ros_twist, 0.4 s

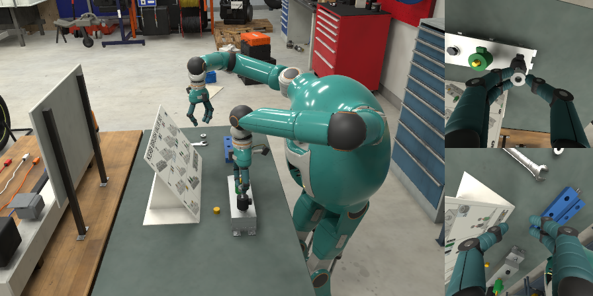R 419 -297 178, 0 1 -100, -93 -37 0, 34, tips 0 -26 145, 12 25 147, -12 25 147. L 417 180 160, 0 0 -100, 15 99 0, 18, tips 0 19 146, 12 -16 146, -12 -16 147. Base. Camera 755 1065 830, -26 -83 -49, -95 32 -4

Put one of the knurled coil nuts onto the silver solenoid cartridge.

right_twist: {linear: {x: 0.000, y: 0.000, z: 0.000}, angular: {x: 0.00, y: 0.00, z: 0.00}}
right_gripper: {position: 0.033}
right_thumb: {thumb_x: 0.000, thumb_y: 0.000, thumb_z: 0.000}
right_index: {index_x: 0.000, index_y: 0.000, index_z: 0.000}
right_middle: {middle_x: 0.000, middle_y: 0.000, middle_z: 0.000}
left_twist: {linear: {x: 0.000, y: -0.002, z: -0.045}, angular: {x: 0.00, y: -0.02, z: 0.00}}
left_gripper: {position: 0.003}
left_thumb: {thumb_x: 0.000, thumb_y: 0.000, thumb_z: 0.000}
left_index: {index_x: 0.000, index_y: 0.000, index_z: 0.000}
left_middle: {middle_x: 0.000, middle_y: 0.000, middle_z: 0.000}
cmd_vel: {linear: {x: 0.000, y: 0.000}, angular: {z: 0.000}}
